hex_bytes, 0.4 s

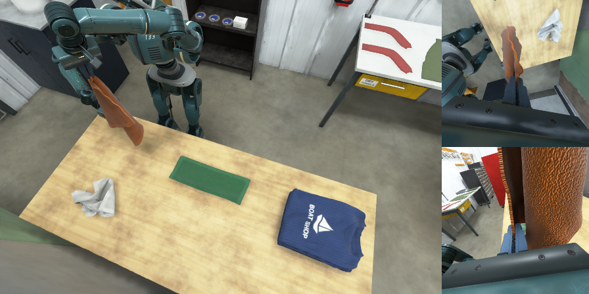R -482 859 636, 90 26 -35, -37 0 -93, 3. L -454 516 555, -27 95 14, -77 -12 -63, 3. Base. Camera 1936, -2 88 47, 100 3 0

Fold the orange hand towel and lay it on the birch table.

7A88297147FC6FE7F9FFC8A278E838818836791FF5800800800
